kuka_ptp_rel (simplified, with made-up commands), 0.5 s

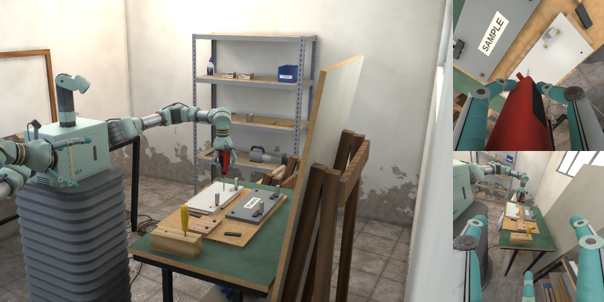R joints 49 63 7 105 -80 110 -140, 374 -300 463, 19 94 -29, 95 -25 -17, 142, tips 0 -82 147, 71 41 147, -71 41 147. L joints 115 77 -112 89 -123 113 -134, 429 549 194, 2 2 -100, -31 -95 -3, 38, tips 0 22 145, 26 -16 145, -25 -14 145. Torso joints 401. Base. Camera 1343 -1160 859, -44 85 -29, 88 47 1

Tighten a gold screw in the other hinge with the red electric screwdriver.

L: PTP_REL {A1 0.52, A2 -0.24, A3 -0.74, A4 -13.17, A5 -0.22, A6 0.25, A7 -16.36}
L: GRIP(23.3)
L: SET_middle({middle_x -0.1, middle_y -1.2, middle_z 0.2})
